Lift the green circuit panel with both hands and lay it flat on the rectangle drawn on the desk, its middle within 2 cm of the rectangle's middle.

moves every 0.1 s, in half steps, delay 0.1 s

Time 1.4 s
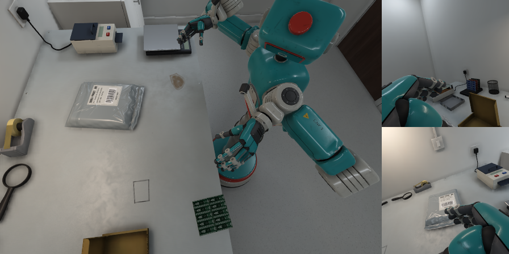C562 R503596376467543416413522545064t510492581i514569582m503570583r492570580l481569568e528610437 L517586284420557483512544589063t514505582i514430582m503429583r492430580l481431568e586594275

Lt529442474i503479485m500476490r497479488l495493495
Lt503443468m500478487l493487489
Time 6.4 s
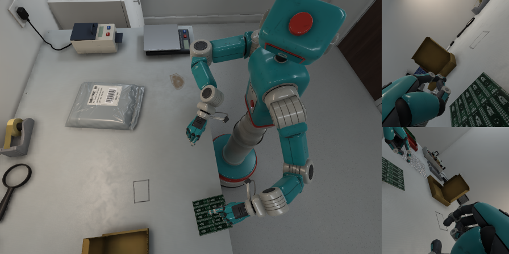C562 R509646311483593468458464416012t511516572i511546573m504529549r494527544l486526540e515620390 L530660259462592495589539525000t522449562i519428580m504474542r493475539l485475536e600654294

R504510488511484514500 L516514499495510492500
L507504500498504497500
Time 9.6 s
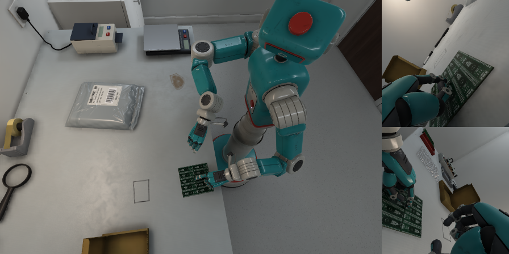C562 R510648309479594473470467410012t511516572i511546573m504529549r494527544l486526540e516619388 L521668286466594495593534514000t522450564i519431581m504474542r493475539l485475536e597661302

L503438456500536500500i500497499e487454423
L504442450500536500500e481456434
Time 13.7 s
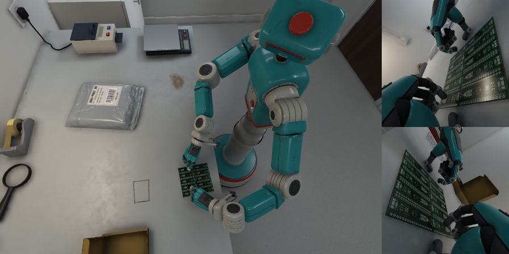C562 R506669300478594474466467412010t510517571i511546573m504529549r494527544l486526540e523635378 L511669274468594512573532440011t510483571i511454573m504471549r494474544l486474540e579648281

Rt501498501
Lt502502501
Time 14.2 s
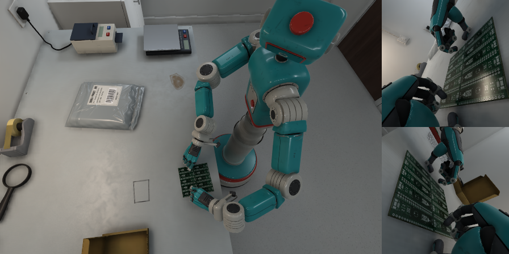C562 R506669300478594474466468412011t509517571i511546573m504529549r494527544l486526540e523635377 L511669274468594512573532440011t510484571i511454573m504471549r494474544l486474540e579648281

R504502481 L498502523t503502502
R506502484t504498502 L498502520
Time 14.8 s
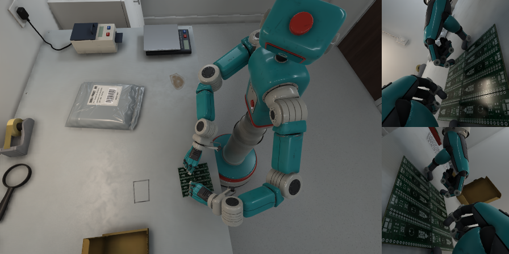C562 R506667296478594475466468412019t509509574i511546573m504529549r494527544l486526540e524633374 L509666277469594512573532440018t508490574i511454573m504471549r494474544l486474540e580648281

R482422497t507508498 L481422503t508492498
R476412496t507510497 L474414500t507490498
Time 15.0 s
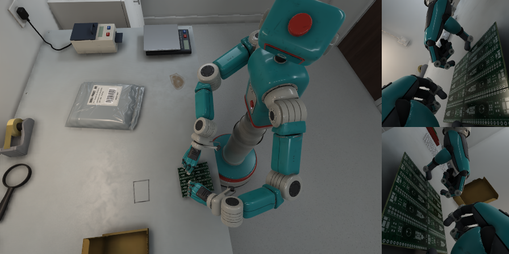C562 R504659295478594474466468412020t510508575i511546573m504529549r494527544l486526540e522628374 L507659277468594512573532439019t509491574i511454573m504471549r494474544l486474540e577644278

R483438496t506512496 L481440500t507489497
Rt506514496 Lt507488497
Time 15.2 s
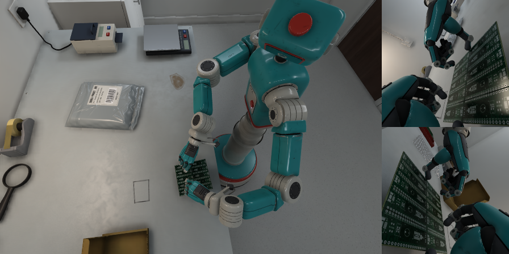C562 R501653295478594474466468412020t510508574i511546573m504529549r494527544l486526540e522624374 L505653276468594512573532439019t509491574i511454573m504471549r494474544l486474540e574641276

Rt506515496 Lt507487496
Rt506516495 Lt508486496
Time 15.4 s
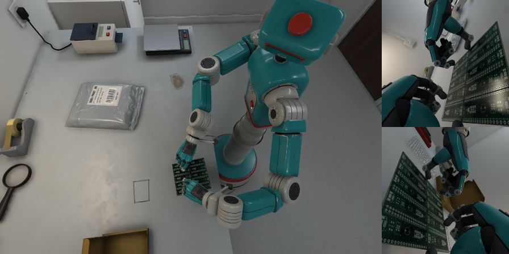C562 R501652295478594474466468412019t510508573i511546573m504529549r494527544l486526540e522623374 L505652276468594512573532439018t509491573i511454573m504471549r494474544l486474540e574641276

R503496501t506517495 L498498508t508485495
R487494509498508501500t506518494 L481496515500498500500t508484495
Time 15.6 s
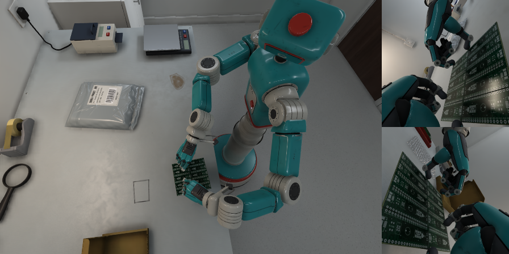C562 R501652295478594474466468412018t510509573i511546573m504529549r494527544l486526540e522623374 L505652276468594512573532439018t509490573i511454573m504471549r494474544l486474540e574641276

R469494518498516501500 L460496523t508483494
R451504524499520498500 L441504530501498502500t508483495
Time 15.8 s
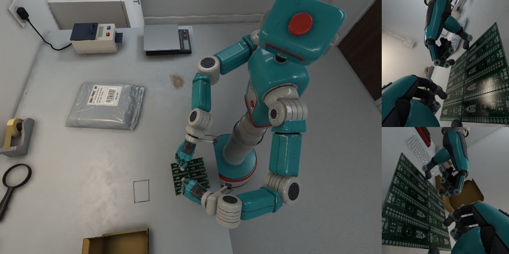C562 R498651296476594475463468413017t508511573i511546573m504529549r494527544l486526540e521623375 L502651277468594511573532440017t509490573i511454573m504471549r494474544l486474540e571640276

R442516528497524499500t509517495 L430516535501496502500t509483495
R438532530498526501500 L427532537
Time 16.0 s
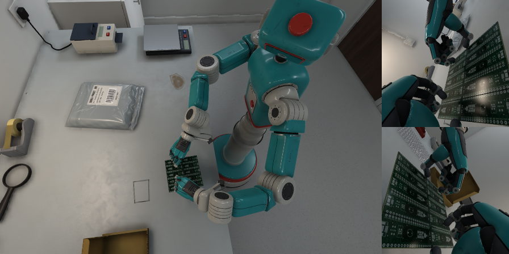C562 R492652299475594477456468416016t507511572i511546573m504529549r494527544l486526540e521624376 L495652280468594511573532440016t508489572i511454573m504471549r494474544l486474540e564641278

R441546530498526501500 L427546537t510484496
R448554526498524501500t511517495 L435554536501498502500
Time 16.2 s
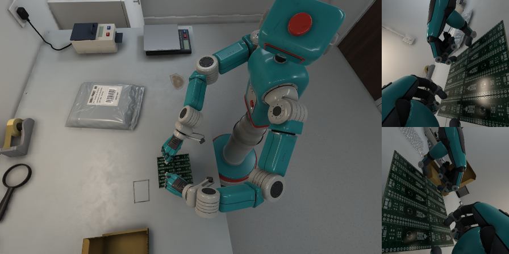C562 R484657303473594479449467421016t507512572i511546573m504529549r494527544l486526540e521626375 L487656282468594511574532441015t508488572i511454573m504471549r494474544l486474540e558642281

R459554521498520501500 L448554531t511484496
R481540512t512517495 L471544521
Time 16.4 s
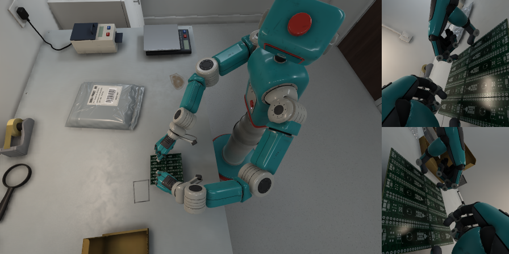C562 R477664306471594482441467426015t508512573i511546573m504529549r494527544l486526540e523629374 L479664285467594511574533441015t508488573i511454573m504471549r494474544l486474540e553644285

R499526503 L490528514t512484495
L500514512t513485495
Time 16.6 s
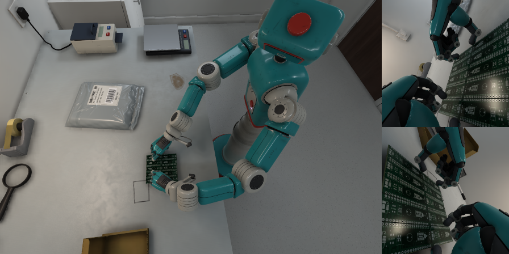C562 R476667307470594482440467427015t508513573i511546573m504529549r494527544l486526540e524630372 L478667286467594511574533441015t508487573i511454573m504471549r494474544l486474540e551644287

R511500498t513516495
hold
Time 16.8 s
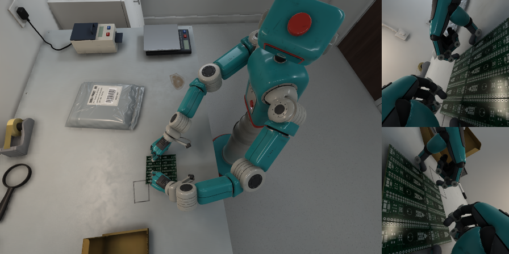C562 R476668307470594482440467427015t508513573i511546573m504529549r494527544l486526540e524630372 L478668286467594511574533441015t508488574i511454573m504471549r494474544l486474540e551645287

Rt514516495 Lt514485494
R509498499 L501500509
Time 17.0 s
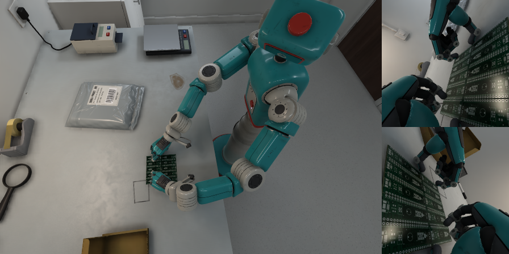C562 R476668307470594482440467427014t508513573i511546573m504529549r494527544l486526540e524630372 L478668286467594511574533441016t508488574i511454573m504471549r494474544l486474540e551645287

R508502505 L503504501
R509506513t515515495 L503506493t514485494
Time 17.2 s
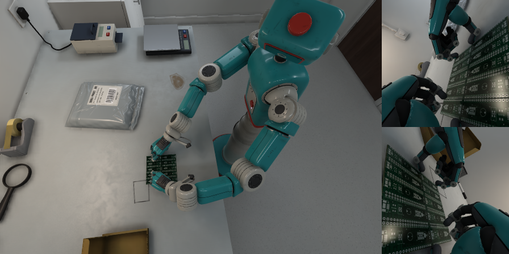C562 R476668307470594482440467427014t509514573i511546573m504529549r494527544l486526540e524630373 L478668286467594511574533441015t509488574i511454573m504471549r494474544l486474540e551644287

R508504523 L504504483t513486495
R506498527t512510496 L503498479t511489496
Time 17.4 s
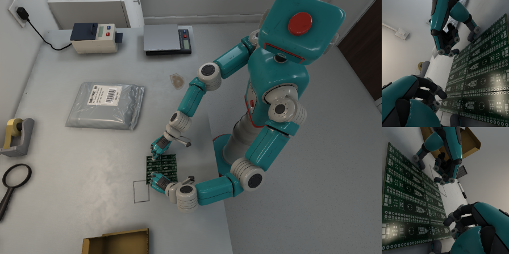C562 R476669309470594482441467427008t513520572i511546573m504529549r494527544l486526540e522631376 L478669284467594511574533441011t513483572i511454573m504471549r494474544l486474540e550644287

R507476522t508504498 L504476483t507493497
R510448515t505500499 L508448490t504498499
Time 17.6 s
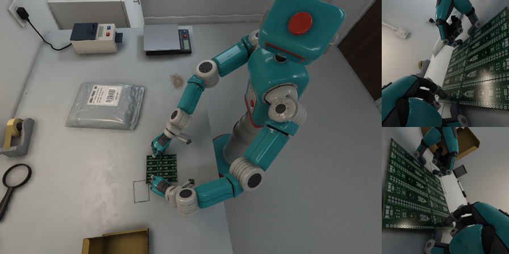C562 R476668312470594482440467427002t521526570i511546573m504529549r494527544l486526540e520631380 L478668281467594511574533441004t520476570i511454573m504471549r494474544l486474540e549642286

R520420513t501496501 L523420495500498500500t500502501
R529412512t493491503 L531412497t493508503
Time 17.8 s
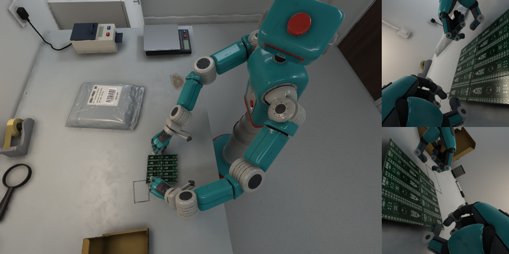C562 R477662313470594482440467427002t523526569i511546573m504529549r494527544l486526540e518627383 L479662280467594512574533442003t522475569i511454573m504471549r494474544l486474540e551640284

R524442511t490491503 L523440499t491509503
R512478507t491493502 Lt492507502
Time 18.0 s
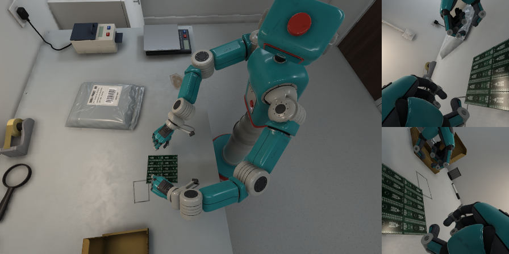C562 R480653314470594482440467427007t520521571i511546573m504529549r494527544l486526540e517623386 L482653280467594511575533442007t519479571i511454573m504471549r494474544l486474540e553638282

Rt493496500 L502496503t494504500
Lt496501500
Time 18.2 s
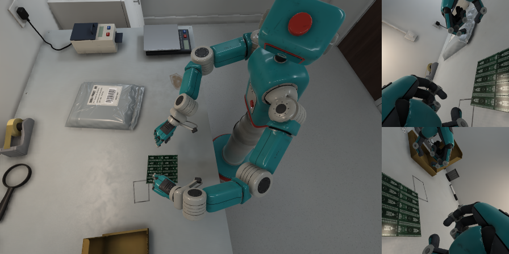C562 R480652314470594482440467427011t513516572i511546573m504529549r494527544l486526540e517623386 L482652280468594511575533442011t513484572i511454573m504471549r494474544l486474540e553638282

hold
R504498502t499500500 Lt507498502i500494503m500500503
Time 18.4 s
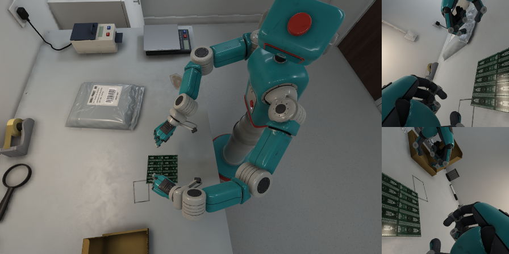C562 R480652314470594482440467427012t511516572i511546573m504529549r494527544l486526540e517623386 L482652280467594511575533442012t511484572i511454573m504471549r494474544l486474540e553638282

Lt523485500i500480505m499493521r500500510l500500504
Lt532472493i502464500m498465534r498483531l498495518
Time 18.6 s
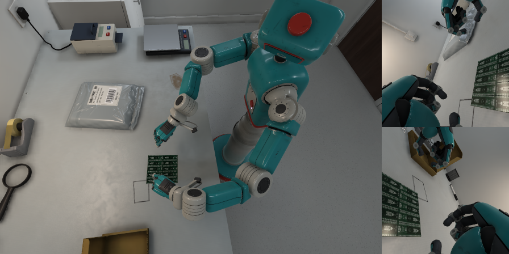C562 R480652314470594482440467427012t511516572i511546573m504529549r494527544l486526540e517623386 L482652280467594511575533442012t519482574i511447576m504471554r494474546l486474540e553638282

Lt526461483i504459489m499436520r495449532l491472529
Lt508459475i505471487m500434498r495435514l486452518
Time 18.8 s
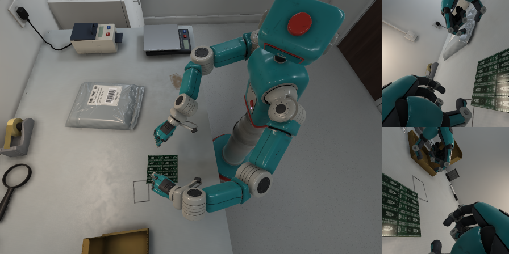C562 R480652314470594482440467427012t511516572i511546573m504529549r494527544l486526540e517623386 L482652280467594511575533442016t538468572i511427577m503456578r493470565l487473550e553638282

Lt495470480i506486490r497447493l488450500
Lt492484488i504498498m500487491r499475487l496470491
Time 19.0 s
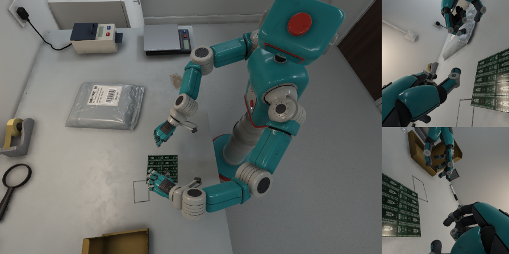C562 R480652314470594482440467427012t511516572i511546573m504529549r494527544l486526540e517623386 L482652280467594511575533442024t547442555i515408567m503408575r489422577l474442569e553638282

Lt494495498i502503503m500504504l500493495
Lt496504506i501508507m500533515r501512507l501504502
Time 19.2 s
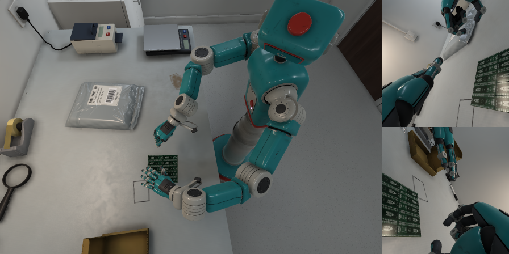C562 R480652314470594482440467427012t511516572i511546573m504529549r494527544l486526540e517623386 L482652280467594511575533442018t540433549i517407566m503402570r488409568l473423560e553638282

Lt493510511i501516512m500563500r503550508l505528508
Lt487514512i502514510m501564473r505566484l511548492
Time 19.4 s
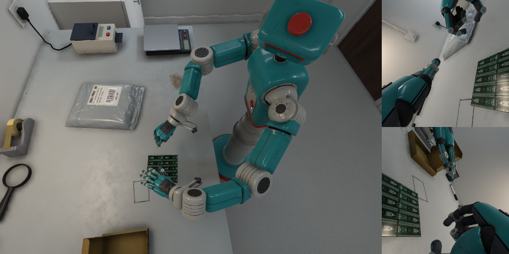C562 R480652314470594482440467427012t511516572i511546573m504529549r494527544l486526540e517623386 L482652280467594511575533442009t538434552i518412570m503419581r489415573l473427563e553638282

Lt486512508i501513508m501542461r504551462l511545475
Lm501513471l510525470
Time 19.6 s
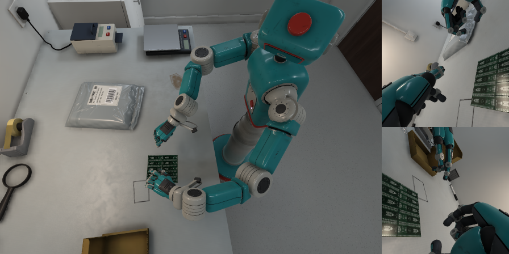C562 R480652314470594482440467427012t511516572i511546573m504529549r494527544l486526540e517623386 L482652280467594511575533442000t530443560i519422578m503469564r492466569l477463564e553638282

Lt495501499l505505481
Lt498502500m500500496
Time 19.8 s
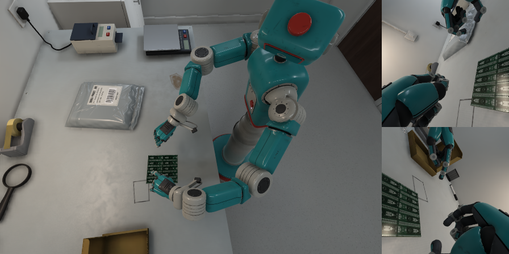C562 R480652314470594482440467427012t511516572i511546573m504529549r494527544l486526540e517623386 L482652280467594511575533442000t523447562i519426580m504474546r493475541l485475541e553638282

R504496507t499494500i499506500 L505500504500498500500m500499497l500500496
R515486519t499486501i499515501 L510506512503486501500
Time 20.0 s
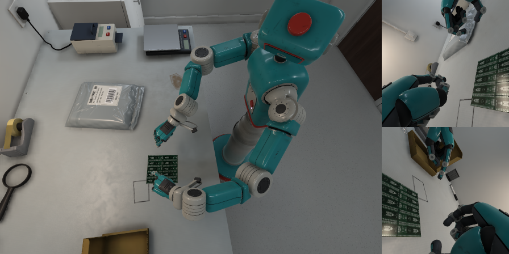C562 R480652314470594482440467427012t511516572i511546573m504529549r494527544l486526540e516623386 L482652280467594511575533442000t522447561i519427580m504474544r493475539l486476539e553639282

R526476533t499486501 L517514523506474498500l500499498
R536466548t500490501 L523524533506470498500m500500499l500500499
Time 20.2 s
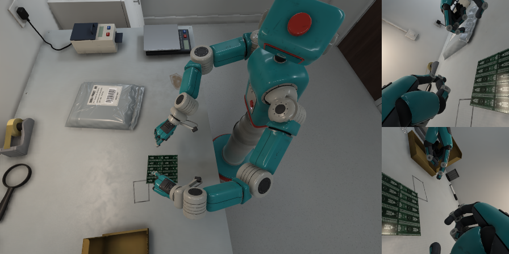C562 R483650317470594482440467427028t510505573i510558574m504529549r494527544l486526540e515622390 L483654282467594510580534450000t522448562i519427580m504473543r493475539l485475536e557641281

R542462554 L525532539506468498500e547524496
R539464551 L526538540508468497500
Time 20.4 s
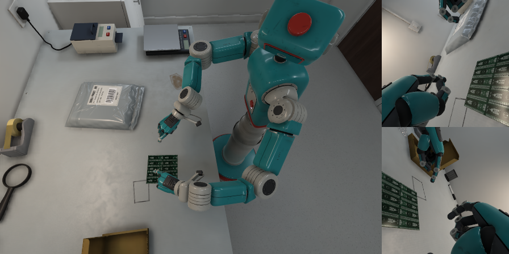C562 R486647321470594482440466427033t510502573i510560574m504529549r494527544l486526540e515620396 L485656284466594509584534458000t522449562i519427580m504473542r493475539l485475536e563644280

R531472542t500499500 L526540540509468499500
R518482524 L523536535509468499500
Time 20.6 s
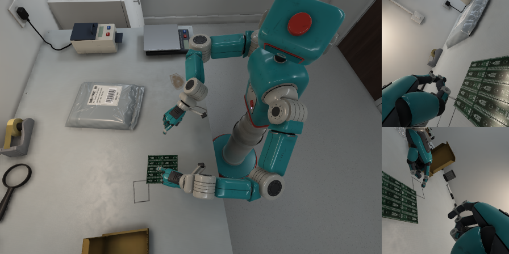C562 R490643326470594482440466427034t510501573i510561574m504529549r494527544l486526540e514619401 L487661288466594507589534469000t522449562i519427580m504473542r493475539l485475536e568646281

L518532529506472498500
L510534515504482500500
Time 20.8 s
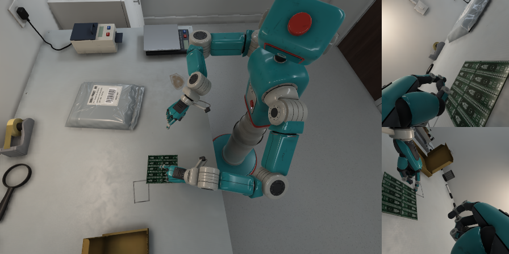C562 R491642328470594482440467427035t510500573i510561574m504529549r494527544l486526540e514618402 L490665292466594506592535482000t522449562i519427580m504473542r493475539l485475536e570649283

L506536506
L504532502
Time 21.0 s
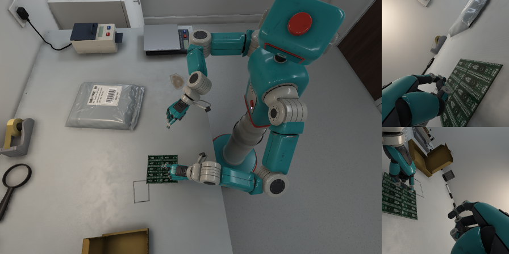C562 R491642328470594482440467427035t510500573i510561574m504529549r494527544l486526540e514618402 L490669293465594506593535486000t522449562i519427580m504473542r493475539l485475536e571652284

L500524500
L490512488
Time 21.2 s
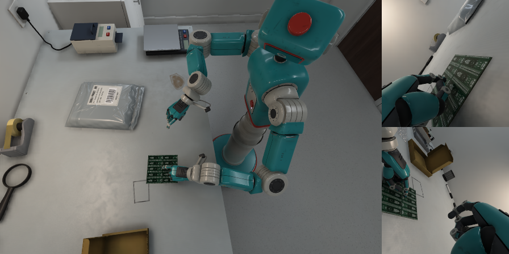C562 R491642328470594482440467427035t510500573i510561574m504529549r494527544l486526540e514618402 L490672293465594506593535486000t522449562i519427580m504473542r493475539l485475536e572652285

L478504473i500501500
L464500459
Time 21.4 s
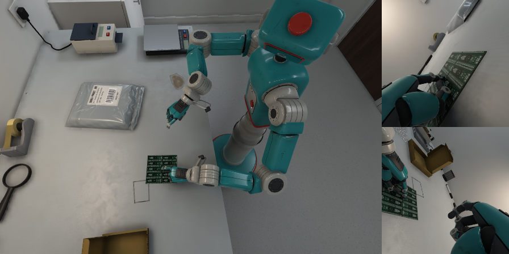C562 R491642328470594482440467427035t510500573i510561574m504529549r494527544l486526540e514618402 L489672291465594506592535486000t522448562i520425579m504473542r493475539l485475536e569651284

L456500450i499503501
L453500445
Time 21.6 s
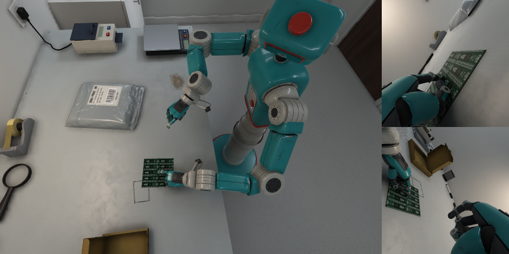C562 R491642328470594482440467427035t510500573i510561574m504529549r494527544l486526540e514618402 L483673285465594506592535486000t522448562i520425579m504473542r493475539l485475536e564650284

L453500445i499504501
L461500454i498505502
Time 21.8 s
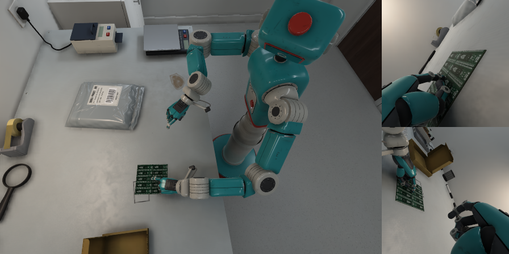C562 R491642328470594482440467427035t510500573i510561574m504529549r494527544l486526540e514618402 L479673280465594506592535486000t522448561i520425579m504473542r493475539l485475536e558648285

L471498466t499501502
L485488481i498504502
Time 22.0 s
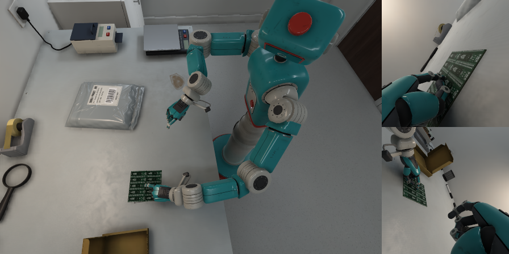C562 R491642328470594482440467427035t510500573i510561574m504529549r494527544l486526540e514618402 L475673275465594506592535486000t522448561i520425579m504473542r493475539l485475536e553646286

L497474495i498505502
L509450504t501500500i499504501
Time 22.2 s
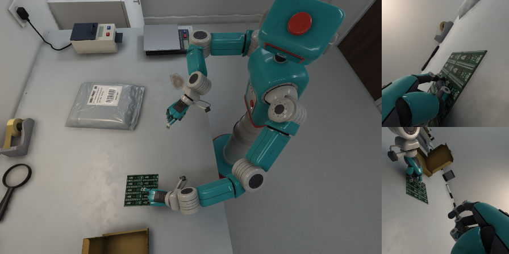C562 R491642328470594482440467427035t510500573i510561574m504529549r494527544l486526540e514618402 L473671274465594506593535486000t521449563i518428580m504473542r493475539l485475536e552644286

L518428510t501500499i501500500
L530414514i501498499
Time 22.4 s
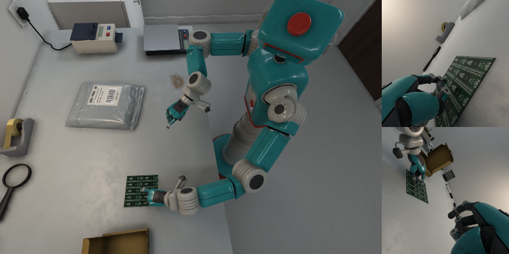C562 R491642328470594482440467427035t510500573i510561574m504529549r494527544l486526540e514618402 L474665274466594506593535485000t521449563i518430581m504473542r493475539l485475536e554643284

L538410519
L546418520
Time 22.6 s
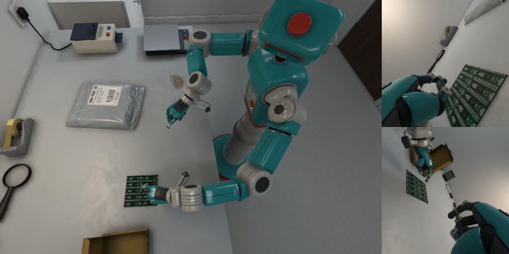C562 R491642328470594482440467427035t510500573i510561574m504529549r494527544l486526540e514618402 L478656275466594506593535486000t522449562i519429580m504473542r493475539l485475536e558640280

L549436521
L534464516
